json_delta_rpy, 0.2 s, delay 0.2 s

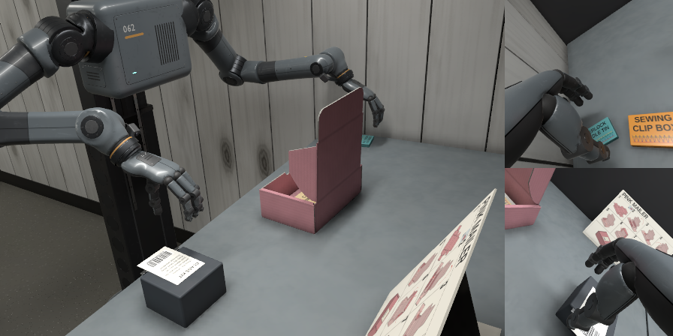R 483 -290 158, 15 5 -99, 94 30 16, 78, tips 17 -1 124, 28 94 125, 6 94 125, -17 94 121. L 488 497 85, 5 -7 -100, -97 -25 -3, 77, tips 17 0 123, 28 -93 125, 6 -93 125, -17 -94 121. Base. Camera 1158 -808 627, -60 68 -43, 77 63 -8

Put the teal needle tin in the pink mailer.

{"right": {"grip": 0.82}, "left": {"position": {"x": -0.2, "y": 2.5, "z": -18.0}, "rotation": {"roll": 0.2, "pitch": -0.1, "yaw": 0.3}}}
